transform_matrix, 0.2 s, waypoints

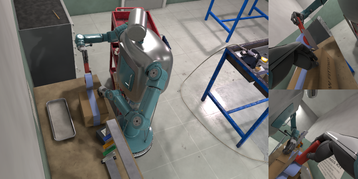R 322 -273 291, 13 75 -65, 18 63 76, 17, tips 16 29 124, 23 60 125, 4 61 125. L 294 -36 142, 7 -27 -96, -28 92 -28, 3, tips 16 -38 124, 22 -56 125, 4 -56 125. Base. Camera 775 1049 1526, -39 -55 -73, -87 47 11
right matrix: -0.975 0.179 0.130 0.322 0.215 0.626 0.750 -0.273 0.052 0.759 -0.649 0.291; gripper: 0.017; thumb: 0.016 0.029 0.124; index: 0.023 0.060 0.125; middle: 0.004 0.061 0.125
left matrix: -0.957 -0.282 0.066 0.294 -0.289 0.918 -0.271 -0.036 0.016 -0.278 -0.960 0.142; gripper: 0.003; thumb: 0.016 -0.038 0.124; index: 0.022 -0.056 0.125; middle: 0.004 -0.056 0.125
base: 0.000 0.000 0.000

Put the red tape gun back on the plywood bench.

right matrix: -0.975 0.187 0.123 0.329 0.218 0.670 0.710 -0.279 0.050 0.719 -0.693 0.302; gripper: 0.002; thumb: 0.022 0.069 0.106; index: 0.019 0.035 0.113; middle: 0.005 0.049 0.118
left matrix: -0.956 -0.286 0.065 0.294 -0.293 0.917 -0.270 -0.037 0.018 -0.277 -0.961 0.138; gripper: 0.005; thumb: 0.016 -0.036 0.125; index: 0.022 -0.056 0.126
